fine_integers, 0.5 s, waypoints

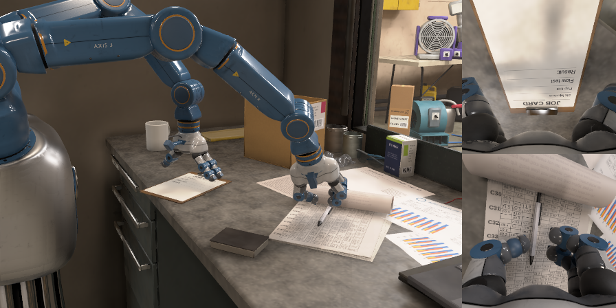R 708 -229 58, 44 12 -89, 71 -66 26, 21, tips 0 -23 108, 15 21 110, -15 21 110. L 509 122 42, 1 -2 -100, -50 87 -2, 115, tips 0 92 100, 15 -88 106, -15 -88 106. Camera 66 -1131 464, 40 88 -27, 91 -41 1
70803,-22944,5845,26993,12674,7021,2143,0,-2261,10777,1524,2142,10957,-1525,2142,10957,50912,12233,4250,-8109,30321,-268,11460,0,9181,9975,1521,-8802,10572,-1519,-8804,10571

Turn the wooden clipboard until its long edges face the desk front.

70817,-22936,5839,26977,12696,7017,2186,0,-2271,10766,1524,2116,10945,-1525,2116,10945,51149,12232,1886,-8133,30315,-266,11460,0,9202,9952,1521,-9081,10253,-1519,-9081,10253
